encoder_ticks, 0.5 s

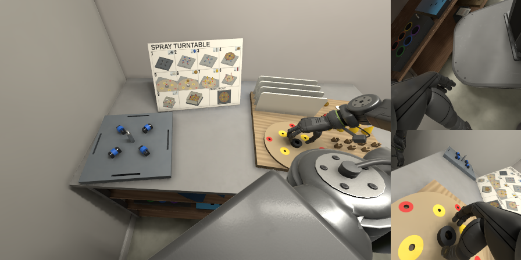R joints 74 125 -107 97 141 -56 -97, 187 -561 881, 0 0 -100, 75 66 0, 48, tips 13 9 104, 20 70 105, 6 70 105, -8 34 55, -18 33 50. L joints 13 36 -106 62 -12 -19 64, 110 257 432, -30 35 -89, -57 68 46, 81, tips 13 10 103, 18 -89 104, 3 -90 105, -11 -90 102, -24 -88 86. Torso joints 710. Base. Head -32 52. Camera 114 -41 1374, 52 -33 -79, -53 -85 0
2890,3467,833,3147,3647,1412,948,48,13,9,104,20,70,105,6,70,105,-8,34,55,-18,33,50,2196,2454,844,2757,1914,1826,2778,81,13,10,103,18,-89,104,3,-90,105,-11,-90,102,-24,-88,86,710,0,0,2048,1682,2637

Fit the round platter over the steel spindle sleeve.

2908,3451,792,3132,3650,1432,929,47,13,11,104,20,69,105,6,69,105,-9,34,55,-18,33,50,2196,2454,844,2757,1914,1826,2778,81,13,10,103,18,-89,104,3,-90,105,-11,-90,102,-24,-88,86,710,0,0,2048,1682,2637
